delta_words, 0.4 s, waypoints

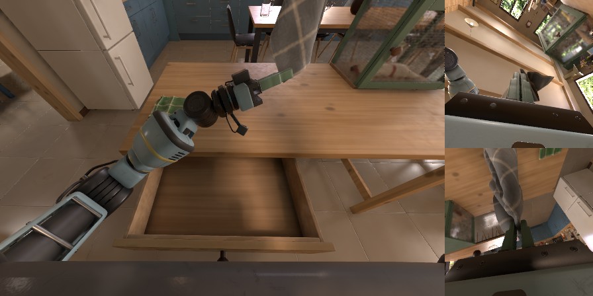R 166 -140 409, -13 78 61, -99 -15 -3, 10. L 142 161 336, 92 -34 18, -5 35 94, 2. Base. Head 0 52. Camera 1189, 0 79 62, 100 0 0

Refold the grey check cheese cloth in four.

R right 6 down 17 away 2 tipaway 2 ccw 6 tipright 1 close 5 L left 17 up 11 away 3 tipaway 5 tipleft 6 open 1
